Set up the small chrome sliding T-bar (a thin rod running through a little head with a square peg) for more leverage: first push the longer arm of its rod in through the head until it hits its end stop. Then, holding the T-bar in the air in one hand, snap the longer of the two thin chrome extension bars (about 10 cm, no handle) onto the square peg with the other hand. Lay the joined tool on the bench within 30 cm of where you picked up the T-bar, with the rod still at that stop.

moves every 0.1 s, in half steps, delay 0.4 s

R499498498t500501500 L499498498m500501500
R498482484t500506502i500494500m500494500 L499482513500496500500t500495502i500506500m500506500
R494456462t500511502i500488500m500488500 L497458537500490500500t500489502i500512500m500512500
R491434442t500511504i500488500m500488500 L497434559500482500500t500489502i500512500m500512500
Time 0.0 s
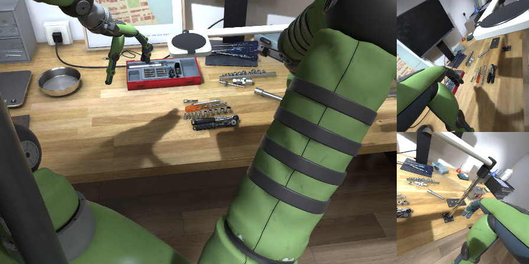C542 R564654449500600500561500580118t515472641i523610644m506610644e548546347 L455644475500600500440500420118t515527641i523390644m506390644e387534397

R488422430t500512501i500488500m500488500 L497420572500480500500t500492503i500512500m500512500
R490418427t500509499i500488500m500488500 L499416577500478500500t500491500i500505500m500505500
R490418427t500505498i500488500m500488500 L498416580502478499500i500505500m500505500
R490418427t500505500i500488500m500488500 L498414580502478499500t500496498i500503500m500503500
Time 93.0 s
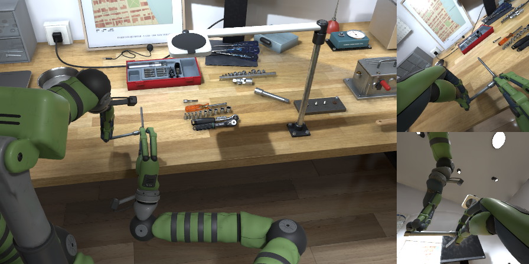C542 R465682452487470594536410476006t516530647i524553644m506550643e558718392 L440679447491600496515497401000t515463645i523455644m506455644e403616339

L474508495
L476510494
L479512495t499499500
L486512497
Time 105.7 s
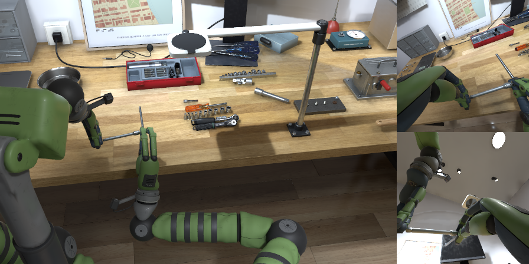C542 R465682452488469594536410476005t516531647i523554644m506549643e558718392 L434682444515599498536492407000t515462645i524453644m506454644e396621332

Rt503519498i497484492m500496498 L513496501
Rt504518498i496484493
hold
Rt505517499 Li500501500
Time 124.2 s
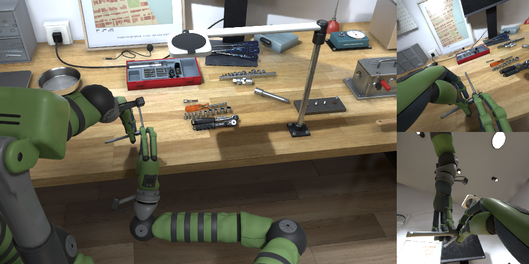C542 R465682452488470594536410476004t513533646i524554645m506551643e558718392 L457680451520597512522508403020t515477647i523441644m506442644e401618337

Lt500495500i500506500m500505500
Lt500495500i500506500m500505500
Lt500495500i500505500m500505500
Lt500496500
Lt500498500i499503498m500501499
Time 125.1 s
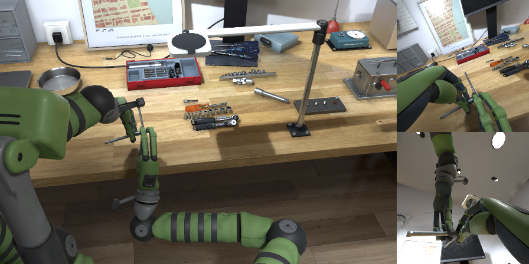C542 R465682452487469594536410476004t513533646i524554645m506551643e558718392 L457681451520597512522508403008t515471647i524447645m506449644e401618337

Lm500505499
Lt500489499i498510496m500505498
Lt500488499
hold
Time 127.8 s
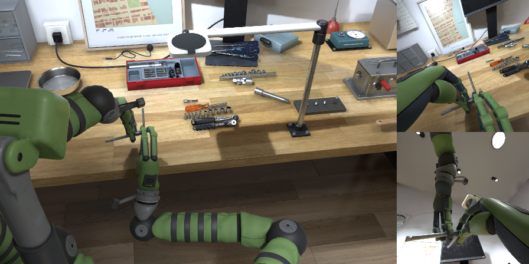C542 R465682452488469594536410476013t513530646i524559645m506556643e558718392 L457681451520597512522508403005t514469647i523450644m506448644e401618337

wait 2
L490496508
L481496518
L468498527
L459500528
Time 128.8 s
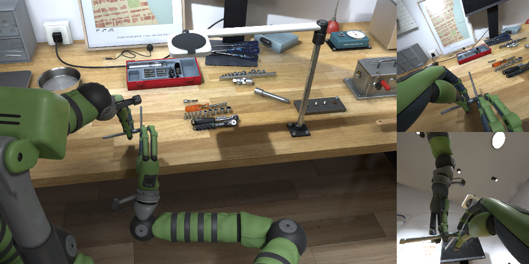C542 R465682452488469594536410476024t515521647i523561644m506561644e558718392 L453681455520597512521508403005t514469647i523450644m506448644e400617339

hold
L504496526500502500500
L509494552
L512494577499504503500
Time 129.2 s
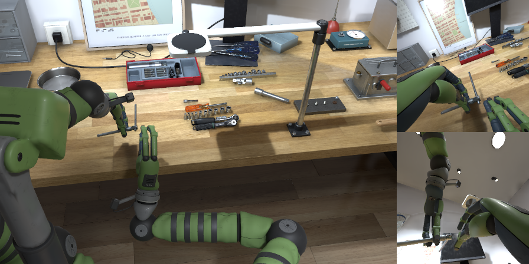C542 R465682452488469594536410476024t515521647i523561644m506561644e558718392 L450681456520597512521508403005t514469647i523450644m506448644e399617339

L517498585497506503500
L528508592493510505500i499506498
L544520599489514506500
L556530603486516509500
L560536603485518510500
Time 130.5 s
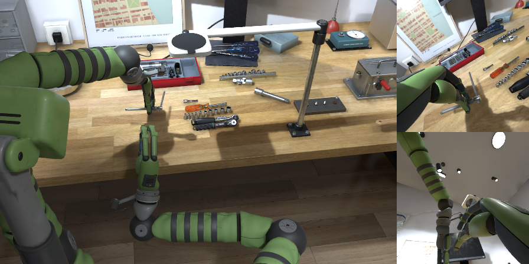C542 R465682452488470594536410476024t515521647i523561644m506561644e558718392 L465689492511599495504495400005t514469647i523450644m506448644e395612399

L525546544
L519542533
L512536519
L505526509
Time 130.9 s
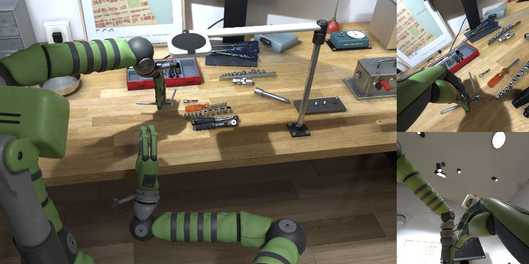C542 R465682452488470594536410476024t515521647i523561644m506561644e558718392 L472694504507599489497489401005t514469647i523450644m506448644e391623425

L503516501
L500510500
hold
hold
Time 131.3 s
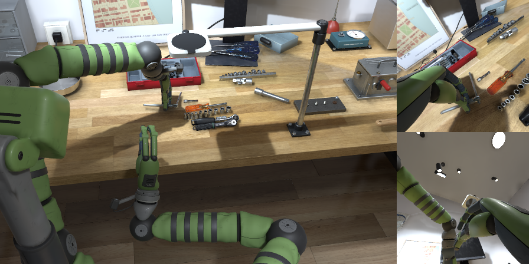C542 R465682452488470594536410476024t515521647i523561644m506561644e558718392 L476702510507599489497489401005t514469647i523450644m506448644e393629435

hold
Lt501491499i499505498m500504498
Lt500497500i500502499m500502499
Lt500501500i500499500m500499500
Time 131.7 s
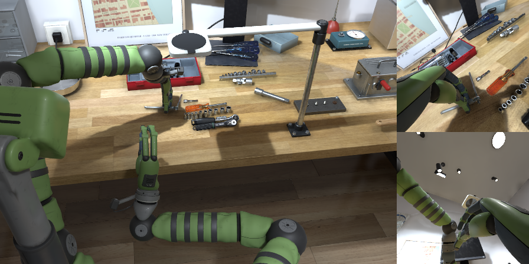C542 R465682452488469594536410476024t515521647i523561644m506561644e558718392 L476704511507599489497489401005t514469647i523450644m506448644e393629435

Lt500501500i500498500m500498500
Lt500501500i500498500m500498500
Lt500502500i500497500m500497500
Lt500506501i500493500m500494500
Lt501505500i500492500m500494500
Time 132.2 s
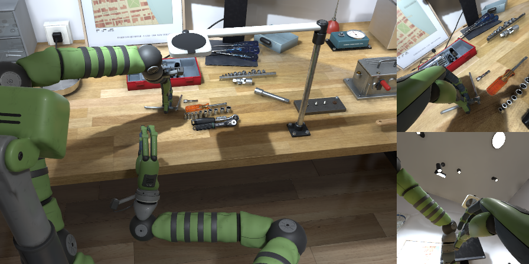C542 R465682452487469594536410476024t515521647i523561644m506561644e558718392 L476704511507599489497489401007t514470647i524449644m506448644e393629435

Lt501504500i500492500m500495500
Lm500496500
L501496497t500503500i499495500m500495501
L501482497
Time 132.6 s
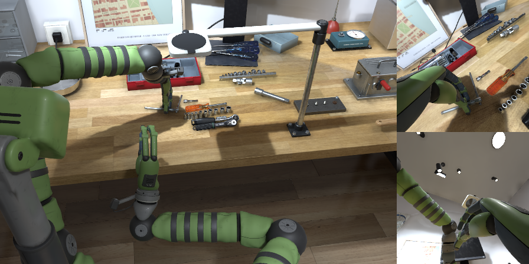C542 R465682452487469594536410476024t515521647i523561644m506561644e558718392 L476704511507599489497489401014t514473647i523445644m506444644e393629435

L499464496
L496442495i500501500m499500500
L490424495i501503500m500502500
L483408496
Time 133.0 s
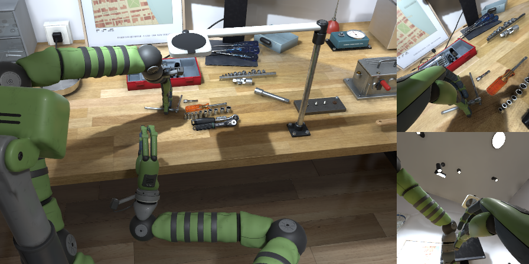C542 R465682452487469594536410476024t515521647i523561644m506561644e558718392 L476704511507599489497489401024t515477647i523438644m506438643e393629435

L477402496e495484474
L481424494
hold
hold
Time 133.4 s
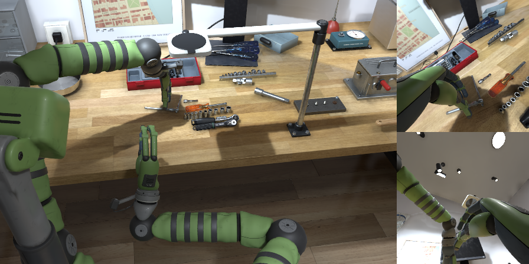C542 R465682452487469594536410476024t515521647i523561644m506561644e558718392 L475695510507599489497489401027t514479647i523438644m506437644e393627431

hold
L501496497
hold
hold
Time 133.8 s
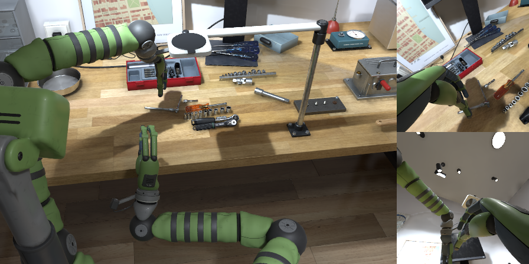C542 R465682452487469594536410476024t515521647i523561644m506561644e558718392 L472684510507599489497489401026t514479647i523439644m506438644e392625429

hold
hold
hold
hold
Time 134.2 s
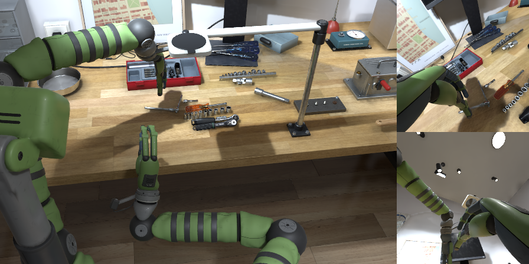C542 R465682452488469594536410476024t515521647i523561644m506561644e558718392 L472684510507599489497489401026t514479647i523439644m506438644e392625429

hold
hold
hold
hold
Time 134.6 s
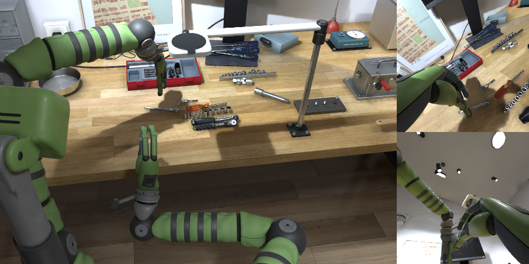C542 R465682452487469594536410476024t515521647i523561644m506561644e558718392 L472684510507599489497489401026t514479647i523439644m506438644e392625429

done
